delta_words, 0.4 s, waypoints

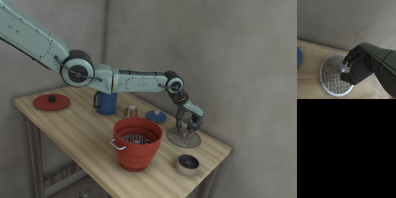R 242 540 872, 0 100 0, 94 0 33, 30, tips 19 32 148, 31 80 150, 8 81 149, -14 49 80. Base. Camera 589, 6 43 90, 99 -14 0

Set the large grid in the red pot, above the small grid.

R right 1 down 27 tipaway 0 close 10t500505500i500496500m500496500r500500500
